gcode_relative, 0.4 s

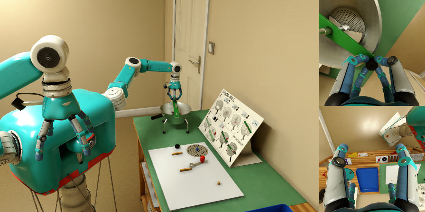R 411 -236 497, 0 0 -100, 0 100 0, 126, tips 0 -73 123, 72 0 123, 0 72 123, -72 0 123. L 70 804 164, 0 1 -100, -85 -53 0, 23, tips 0 17 124, 18 0 124, 0 -19 123, -18 0 124. Base. Camera 892 -527 830, -53 74 -42, 82 58 0

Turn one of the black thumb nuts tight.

T2 G91 G1 X0.8 Y-0.1 Z-0.9 A0.0 B0.0 C-25.0 S5.2
T2 M100 (thumb) 0.0 -11.0 -6.5
T2 M100 (index) -16.5 0.0 -10.1
T2 M100 (middle) 0.0 17.2 -9.4
T2 M100 (ring) 17.3 0.0 -10.3
